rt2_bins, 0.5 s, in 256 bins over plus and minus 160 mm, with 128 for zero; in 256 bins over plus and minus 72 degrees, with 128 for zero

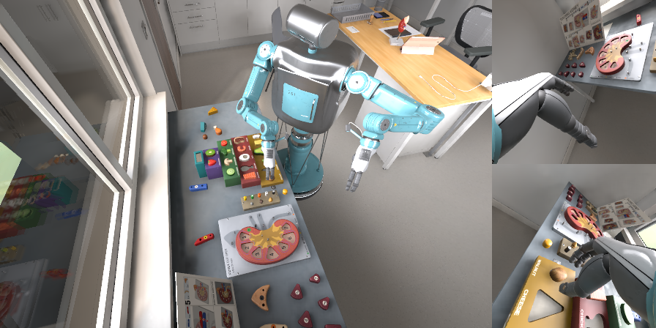R 518 73 73, 1 0 -100, 85 52 0, 48, tips 15 16 125, 24 78 125, 6 79 125. L 459 406 243, 0 0 -100, -96 -26 0, 96, tips 15 12 123, 21 -106 124, 4 -106 125. Base. Camera 1118 420 1032, -47 -39 -79, -60 80 -4

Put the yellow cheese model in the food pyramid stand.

0 128 44 148 128 128 151 116 128 128 128 128 128 128 129 128 128 128 128 128 128 128 128 0 128 128 128 128 128 128 128 128 128 128 128 128
